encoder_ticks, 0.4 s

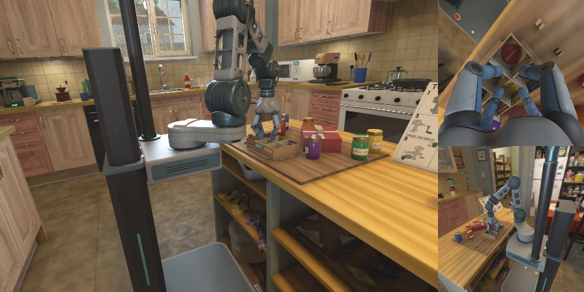R joints 46 -76 3 135 0 42 27, 408 12 80, 0 0 -100, 100 4 0, 50, tips 0 -35 157, 35 0 157, 0 34 158, -35 0 158. Torso joints 579. Base. Camera -132 -802 365, 34 88 -32, 92 -38 -6
2571,1187,2083,3584,2051,2528,2356,50,0,-35,157,35,0,157,0,34,158,-35,0,158,579,0,0,2048

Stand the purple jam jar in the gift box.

2618,1256,2060,3519,2051,2615,2240,69,0,-44,157,44,0,158,0,44,157,-45,0,158,579,0,0,2048
